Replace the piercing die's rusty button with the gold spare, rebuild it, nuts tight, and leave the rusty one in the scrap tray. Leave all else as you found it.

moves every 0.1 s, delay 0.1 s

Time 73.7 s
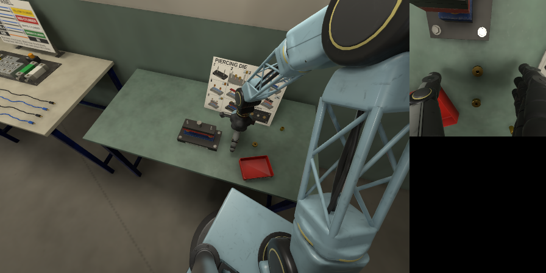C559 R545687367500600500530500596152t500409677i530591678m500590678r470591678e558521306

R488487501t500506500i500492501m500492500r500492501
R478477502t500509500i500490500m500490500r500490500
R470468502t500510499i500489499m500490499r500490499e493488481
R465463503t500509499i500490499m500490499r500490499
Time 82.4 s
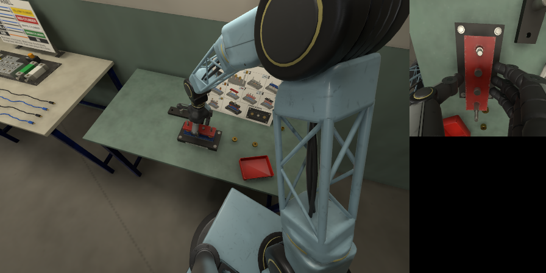C559 R496677371500600500530500596054t500460675i530537678m500537678r470537678e536523304

Rt500504500i500495500m500495500r500495500
Rt500504500i500495500m500495500r500495500
Rt500504500i500497500m500498500r500498500
Rt500517496i500492498m500492498r500492498
Rt500529491i500486496m500486496r500486496
Rt500532488i500483495m500483495r500483495
R500499499t500532488i500481495m500481495r500481495
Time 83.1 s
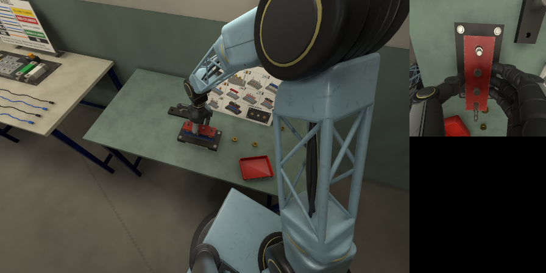C559 R496677371500600500530500596046t500464675i530533678m500533678r470534678e536523304

R500496500
R500493500
R500484500
R500475500
R500465500
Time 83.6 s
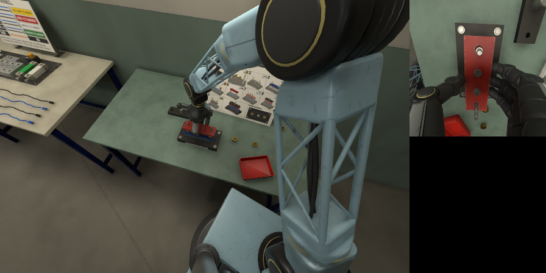C559 R496675371500600500530500596045t500464675i530533678m500533678r470534678e536522303

R499456499
R494454498
R488458496
R481470495
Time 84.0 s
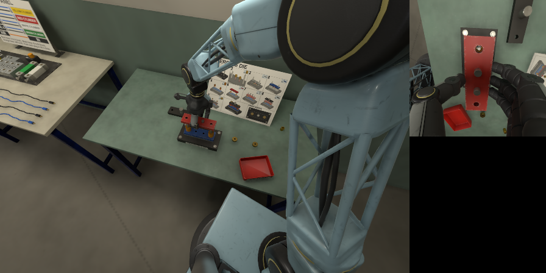C559 R494657371500600500530500596045t500464675i530533678m500533678r470533678e539515293

R475481493
R468496491
R462508490
R456517488
